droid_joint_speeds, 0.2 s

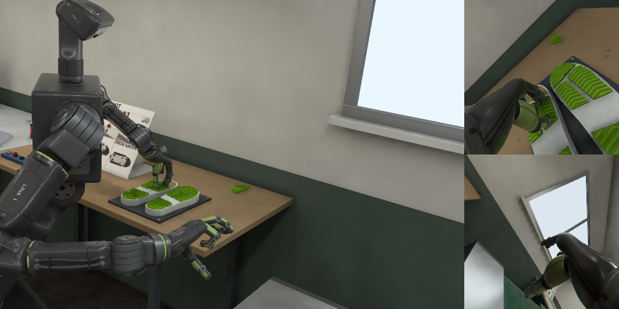R joints -42 27 44 123 121 -35 -99, 347 -406 987, 83 -1 -56, 49 51 71, 96, tips 15 -11 123, 24 102 125, 7 104 125, -10 40 66, -22 39 60. L joints 18 80 -55 133 18 -77 103, 338 363 854, 1 0 -100, -80 -60 -1, 28, tips 15 -24 124, 24 -67 125, 7 -67 125, -10 -40 66, -21 -39 59. Torso joints 458. Base. Camera 52 -1384 1545, 29 91 -30, 96 -27 9

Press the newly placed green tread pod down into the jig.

[0.00, 0.01, -0.01, 0.00, -0.01, 0.01, 0.01, 0.00, 0.000, 0.000, 0.000, 0.000, 0.000, 0.000, 0.000, 0.000, 0.000, 0.000, 0.000, 0.000, 0.000, 0.000, 0.000, -0.03, -0.04, -0.02, -0.06, -0.05, 0.03, 0.01, 0.73, -0.001, 0.006, 0.005, 0.000, -0.010, -0.001, -0.005, -0.007, 0.002, -0.005, 0.000, -0.001, 0.000, 0.000, 0.000, 0.000, 0.000, 0.000, 0.00]
